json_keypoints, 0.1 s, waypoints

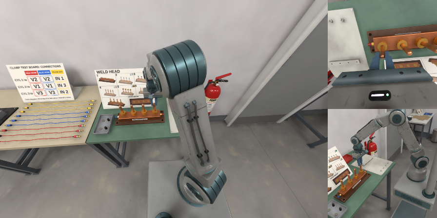R 500 191 148, 0 0 -100, -2 100 0, 15. Base. Head -2 50. Camera 0 147 678, 65 -3 -76, -4 -100 0
{"arm": {"points": [499.7, 190.5, 268.4, 500.7, 173.2, 148.4, 499.9, 208.0, 148.4]}, "base": [0.0, 0.0, 0.000], "head": [-0.043, 0.866]}

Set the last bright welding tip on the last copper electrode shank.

{"arm": {"points": [499.6, 190.2, 262.8, 500.5, 180.2, 142.8, 500.1, 200.2, 142.8]}, "base": [0.1, 0.1, -0.001], "head": [-0.041, 0.866]}
